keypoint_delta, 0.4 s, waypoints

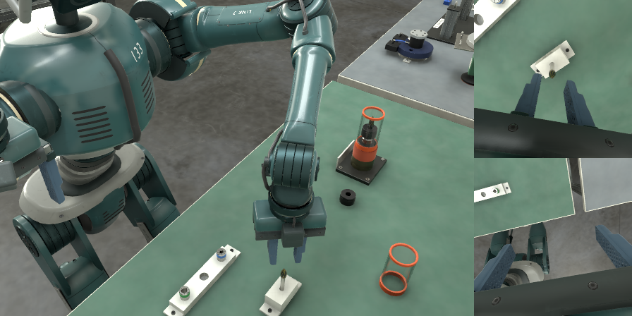R -276 425 380, 0 100 0, -60 0 -80, 110. L 82 642 493, 1 100 0, 100 -1 8, 32. Base. Camera 767, 0 65 76, 100 0 0

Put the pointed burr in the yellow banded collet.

R500500500 L499551497501499501501500500 B500500500
